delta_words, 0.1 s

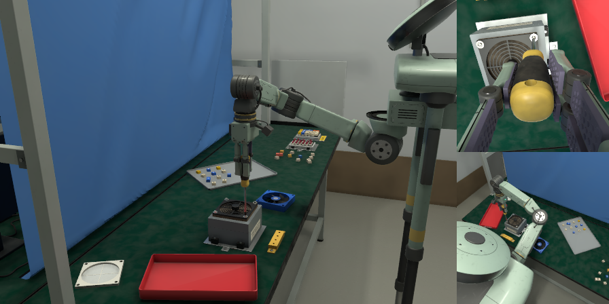R 43 447 1197, 0 100 0, -47 0 -89, 30. Base. Camera 712, -1 31 95, 100 2 0

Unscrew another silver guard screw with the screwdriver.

R left 1 down 2 ccw 30 close 9 B500500500
